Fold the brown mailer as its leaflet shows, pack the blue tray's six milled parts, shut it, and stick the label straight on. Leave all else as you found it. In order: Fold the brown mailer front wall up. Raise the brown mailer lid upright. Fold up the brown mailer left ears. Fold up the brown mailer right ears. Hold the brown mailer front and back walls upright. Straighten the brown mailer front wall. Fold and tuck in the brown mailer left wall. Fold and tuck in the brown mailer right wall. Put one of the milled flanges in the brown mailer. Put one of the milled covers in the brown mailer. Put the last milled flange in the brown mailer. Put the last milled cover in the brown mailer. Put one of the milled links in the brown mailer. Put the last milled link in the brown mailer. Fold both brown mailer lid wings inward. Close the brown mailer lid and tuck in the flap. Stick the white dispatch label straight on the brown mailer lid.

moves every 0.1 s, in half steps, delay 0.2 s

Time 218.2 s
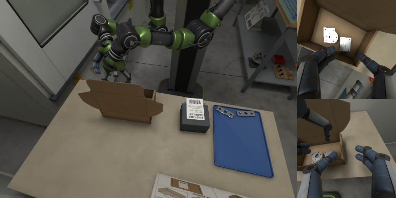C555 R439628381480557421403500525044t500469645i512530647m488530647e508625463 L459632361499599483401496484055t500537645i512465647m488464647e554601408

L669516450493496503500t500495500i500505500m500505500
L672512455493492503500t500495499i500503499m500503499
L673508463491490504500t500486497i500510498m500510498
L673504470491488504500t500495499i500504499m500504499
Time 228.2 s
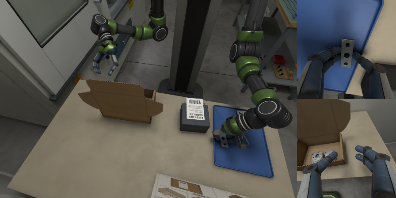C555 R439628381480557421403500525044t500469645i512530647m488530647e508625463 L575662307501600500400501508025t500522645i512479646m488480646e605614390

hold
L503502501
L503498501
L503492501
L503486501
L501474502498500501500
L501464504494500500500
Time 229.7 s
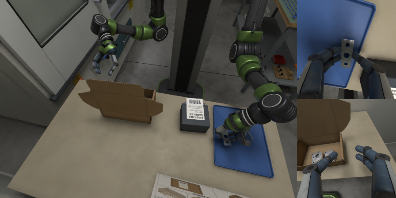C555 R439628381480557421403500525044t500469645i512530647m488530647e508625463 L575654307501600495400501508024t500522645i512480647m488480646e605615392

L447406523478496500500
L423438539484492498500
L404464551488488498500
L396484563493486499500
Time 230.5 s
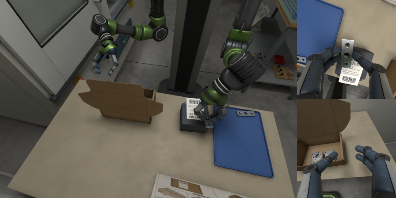C555 R439628381480557421403500525044t500469645i512530647m488530647e508625463 L548635322504598478400503497024t500522645i512480647m488480646e597619404

L405494579493488505500
L402494578494490507500
L400494572497490508500
L395496566497492510500
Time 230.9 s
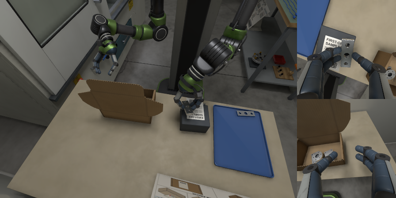C555 R439628381480557421403500525044t500469645i512530647m488530647e508625463 L530634336503597475401501490024t500522645i512480646m488480646e593620412

L392496558499494509500
L389498551499496509500
L386500543501496508500
L383502536503496507500
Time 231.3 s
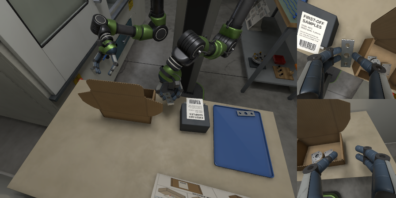C555 R439628381480557421403500525044t500469645i512530647m488530647e508625463 L510634347500596474401496485024t500522645i512480646m488480646e587619414

L381502530504498505500
L380500524505500502500
L379500520507500501500
L380500522507500501500
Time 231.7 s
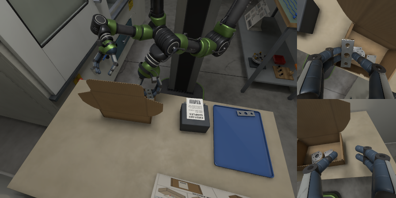C555 R439628381480557421403500525044t500469645i512530647m488530647e508625463 L489635353498597476402494483024t500522645i512480646m488480646e575615411

L381502526509502501500
L388512527513502499500
L402524529514502499500
L437522521511500500500
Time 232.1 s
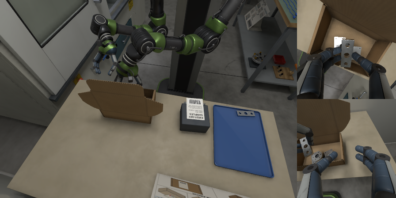C555 R439628381480557421403500525044t500469645i512530647m488530647e508625463 L469635356499598481402495483024t500522645i512480646m488480646e563608409

L472510511
hold
hold
hold
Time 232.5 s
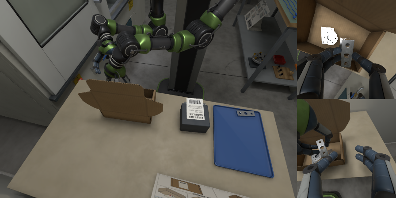C555 R438628381480557421403500525044t500469645i512530647m488530647e508625463 L458639360500599487401497483024t500522645i512480646m488480646e553600407

hold
hold
L501530497508500499500
L500562496516500498500
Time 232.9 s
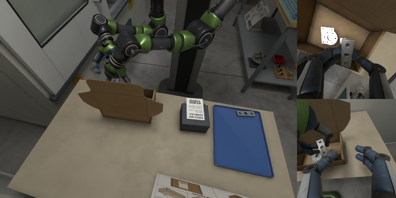C555 R439628381480557421403500525044t500469645i512530647m488530647e508625463 L458639360499599487402497483024t500522645i512480646m488480646e553600407

L501584493520500496500
L501582493520500496500
L502564495514500499500
L502538499
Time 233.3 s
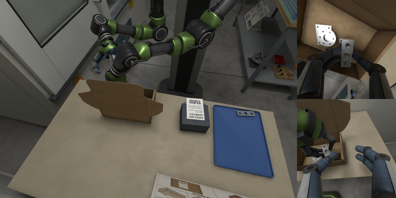C555 R439628381480557421403500525044t500469645i512530647m488530647e508625463 L458650359501600496401501483024t500522645i512480646m488480646e552598404

L503518503
hold
L503500501
hold
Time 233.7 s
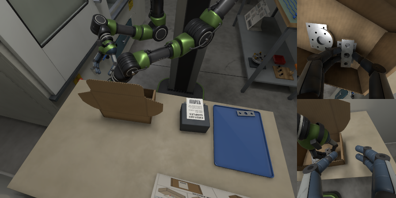C555 R439628381480557421403500525044t500469645i512530647m488530647e508625463 L458657359502600501401502483024t500522645i512480646m488480646e551596402

hold
Lt500497499i500503499m500503499
Lt500499500i500501500m500501500
Lt500501500i500499500m500499500
Lt500502500i500498500m500498500
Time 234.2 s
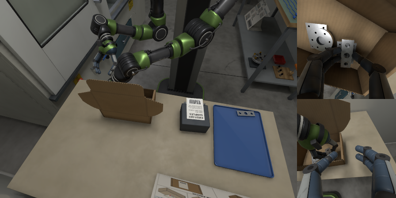C555 R439628381480557421403500525044t500469645i512530647m488530647e508625463 L458657359502600501401502483025t500522645i512480646m488480646e551596402

Lt500503500i500497500m500496500
Lt500504500i500496500m500496500
Lm500496500
Lm500497500
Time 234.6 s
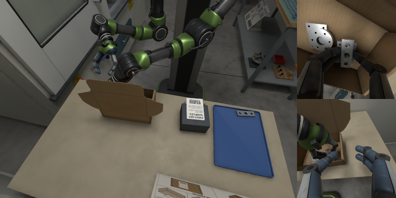C555 R439628381480557421403500525044t500469645i512530647m488530647e508625463 L458657359502600501401502483029t500524645i512478646m488478646e551596402

L501488502498500501500
L500440506488502503500
L507388506480502504500t500501500i500499500m500499500
L540376497474500504500
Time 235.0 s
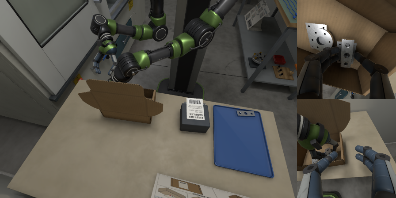C555 R439628381480557421403500525044t500469645i512530647m488530647e508625463 L458657359502600500401502483035t500527645i512475646m488474646e551596402

L581398481474498504500
L624442465480498504500i500499500
L649474458486498501500
L664494462489498500500
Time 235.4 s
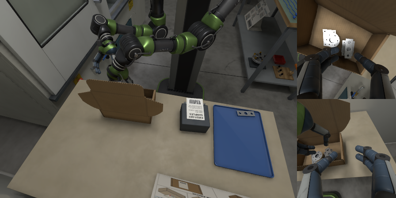C555 R438628381480557421403500525044t500469645i512530647m488530647e508625463 L466637357498599484401495483037t500528645i512474646m488473647e561606407

L667500470491498499500
L670500477492496501500
L670500479492492501500
L670498477494488502500
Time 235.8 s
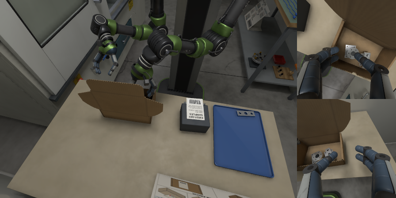C555 R439628381480557421403500525044t500469645i512530647m488530647e508625463 L494635349496597478402492483037t500528645i512473646m488473647e581617412

L669496475496482501500
L670496473499476503500
L669496471500470504500
L669496471501464508500
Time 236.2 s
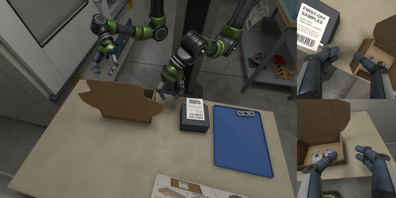C555 R439628381480557421403500525044t500469645i512530647m488530647e508625463 L520634345496597474403490477037t500528645i512473646m488473647e594622418

L667498472501458508500
L667500472502452510500
L668504474504446511500
L670508479505442513500
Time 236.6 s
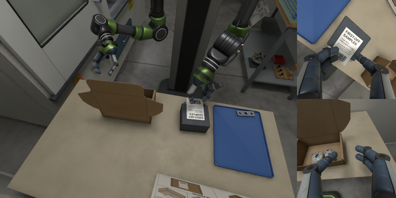C555 R439628381480557421403500525044t500469645i512530647m488530647e507625463 L554633339497596474413484454037t500528645i512473646m488473647e608625429

L669516486506438515500
L666528496507432517500
L659546503509426516500
L634576511514422514500
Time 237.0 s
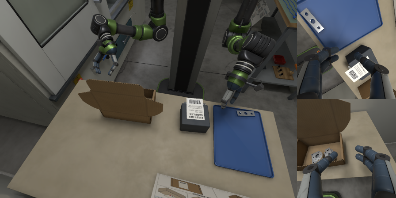C555 R439628381480557421403500525044t500469645i512530647m488530647e507625463 L580635335496597476432480429037t500528645i512473646m488473647e611625435

L600600514517426510500
L560586510516450507500
L528554506509474501500
hold
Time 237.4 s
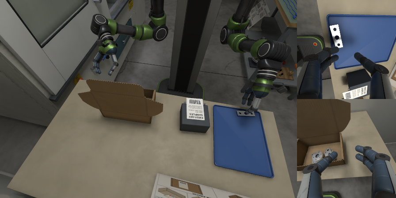C555 R439628381480557421403500525044t500469645i512530647m488530647e507625463 L604646336496598482472482406037t500528645i512473646m488473647e611624443

hold
L501502502500500500500
hold
hold
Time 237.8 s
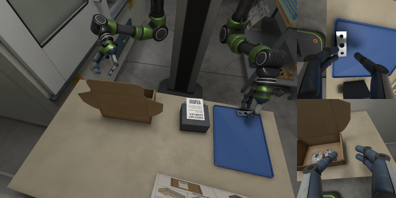C555 R439628381480557421403500525044t500469645i512530647m488530647e507625463 L608653336498599486483486402037t500528645i512473646m488473647e611624444

L499510498508500499500
L499522496518500497500
L499530496524500495500
L499532496524500495500
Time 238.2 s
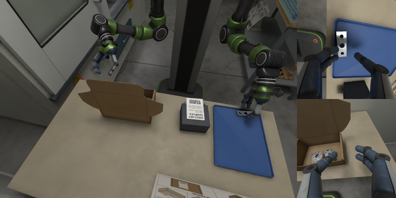C555 R439628381480557421403500525044t500469645i512530647m488530647e507625463 L607654336498599489483489402037t500528645i512473646m488473647e611624442

L499526498
L500518500
L500508496503500501500
L498506490i500499501
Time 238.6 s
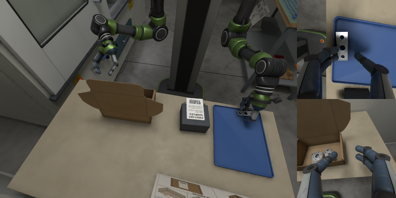C555 R439628381480557421403500525044t500469645i512530647m488530647e507625463 L607660335501600501483501401037t500528645i512473646m488473647e611625436

L497506482
L499506481
L505506491i500502502
L511506506
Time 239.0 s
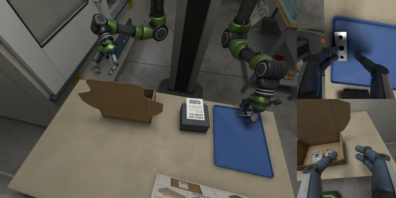C555 R439628382480557421403500525044t500469645i512530647m488530647e507625463 L607660334500600502483502401039t500528645i512472646m488473647e611625434

L517510510
L518514508
L515518505
L510520503i500496502
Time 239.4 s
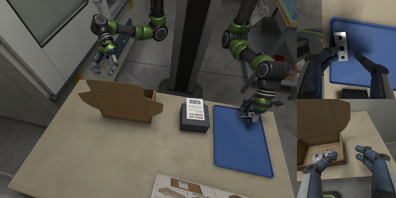C555 R439628381480557421403500525044t500469645i512530647m488530647e507625463 L608660333500600502483502401037t500528645i512475646m488473647e611625433

Li500495503
Li500493504
Li500492504
Li500491504
